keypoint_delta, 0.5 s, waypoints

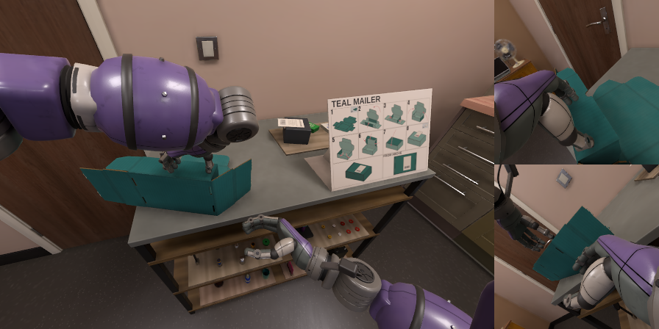R 5 397 212, -100 6 -7, -7 0 100, 47, tips 15 16 125, 21 77 126, 4 78 126, -13 78 122. L -138 301 354, -11 97 21, 97 15 -19, 69, tips 17 -6 125, 21 -90 125, 4 -91 125, -12 -92 122. Base. Head -14 40. Camera 1312, 0 64 77, 100 0 0

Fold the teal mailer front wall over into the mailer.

R500501500501500496500500505t500500500i500500500m500500500r500500500 L509507492495501520475499455t497510498i500500500m500501500r500500500 B500500500
